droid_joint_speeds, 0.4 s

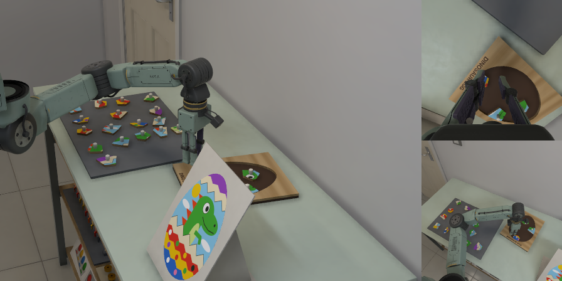R joints -41 90 73 105 -95 -107 173, 701 -85 899, 0 0 -100, 84 54 0, 28. Torso joints 610. Base. Camera 126 -1505 1766, 35 81 -47, 92 -39 2

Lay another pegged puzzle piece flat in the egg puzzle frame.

[-0.08, 0.10, 0.05, -0.02, -0.08, 0.07, -0.34, 0.76, -0.004, 0.000, 0.000, 0.000]
